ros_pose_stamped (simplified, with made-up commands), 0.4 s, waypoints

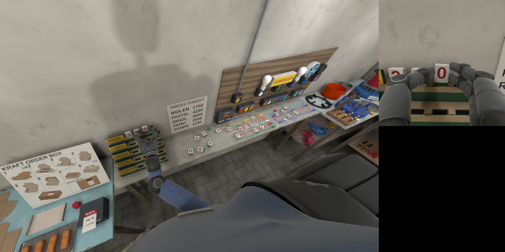R 723 52 245, 100 1 6, 2 -100 -4, 29, tips 0 -26 176, 15 26 177, -15 25 177. Base. Head -21 49. Camera 126 -31 885, 61 -23 -75, -36 -93 0
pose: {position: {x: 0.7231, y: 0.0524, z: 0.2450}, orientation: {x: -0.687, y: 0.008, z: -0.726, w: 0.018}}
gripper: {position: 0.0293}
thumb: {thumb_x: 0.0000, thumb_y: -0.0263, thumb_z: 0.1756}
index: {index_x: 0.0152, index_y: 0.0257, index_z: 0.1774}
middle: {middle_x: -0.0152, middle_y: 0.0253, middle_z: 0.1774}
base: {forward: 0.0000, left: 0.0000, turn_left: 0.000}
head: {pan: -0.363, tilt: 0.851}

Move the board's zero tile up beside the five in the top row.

pose: {position: {x: 0.7226, y: 0.0527, z: 0.2371}, orientation: {x: -0.689, y: 0.011, z: -0.725, w: 0.022}}
gripper: {position: 0.0141}
thumb: {thumb_x: 0.0000, thumb_y: -0.0172, thumb_z: 0.1726}
index: {index_x: 0.0152, index_y: 0.0188, index_z: 0.1754}
middle: {middle_x: -0.0152, middle_y: 0.0183, middle_z: 0.1754}
base: {forward: 0.0003, left: -0.0002, turn_left: -0.001}
head: {pan: -0.359, tilt: 0.850}
